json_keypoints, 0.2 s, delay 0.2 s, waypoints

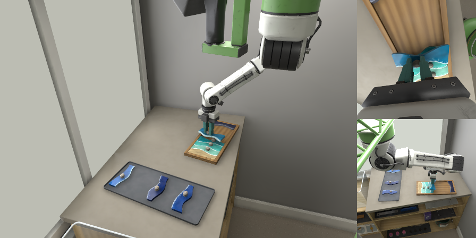R 686 -236 68, -2 0 -100, -100 3 2, 21. Base. Camera 145 760 802, 51 -70 -50, -82 -57 -4
{"arm": {"points": [688.8, -235.6, 187.7, 706.7, -236.5, 67.4, 666.2, -235.1, 68.2]}, "base": [0.0, 0.0, 0.000]}

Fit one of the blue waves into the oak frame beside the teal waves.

{"arm": {"points": [688.2, -259.2, 174.7, 697.5, -257.9, 54.1, 666.2, -261.9, 55.8]}, "base": [0.2, 0.0, 0.000]}
